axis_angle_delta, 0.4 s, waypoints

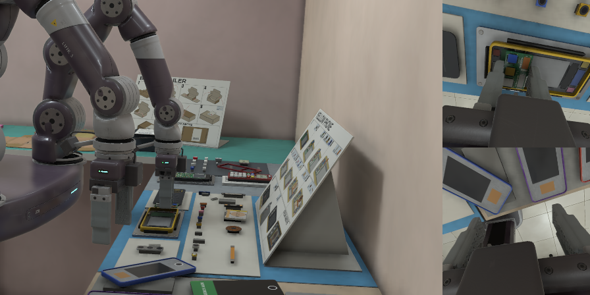R 354 -224 123, 0 0 -100, 0 -100 0, 94. L 327 219 44, 1 0 -100, 16 -99 0, 33. Base. Camera 694 -1142 455, -17 97 -19, 98 18 5

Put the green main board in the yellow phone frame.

right position: 0.0 0.0 0.0; rotation: -0.68 -0.73 0.01 0.1
left position: -1.0 0.6 -0.9; rotation: 0.58 0.81 -0.04 0.4; gripper: 3.1
base: 0.0 0.0 0.0
